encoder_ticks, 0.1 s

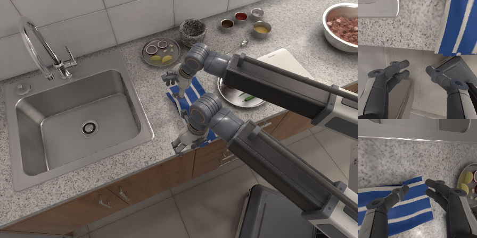R joints 5 91 255 0 -68 40, 817 -240 73, 38 -3 -92, 64 -71 29, 33, tips 0 -26 145, 12 24 146, -12 25 146. L joints -20 94 204 -10 -89 65, 670 -15 93, 14 13 -98, -69 -69 -19, 33, tips 0 26 145, 12 -24 146, -12 -24 146. Torso joints 663. Camera 578 261 858, 19 -43 -88, -93 -37 -1
2108,3079,255,2053,1276,2507,33,0,-26,145,12,24,146,-12,25,146,1817,3115,204,1937,1039,2787,33,0,26,145,12,-24,146,-12,-24,146,663

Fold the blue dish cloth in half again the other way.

2114,3058,251,2059,1372,2500,34,0,-26,145,12,25,146,-12,25,147,1785,3088,224,1905,1068,2824,34,0,26,145,12,-25,147,-12,-24,146,663
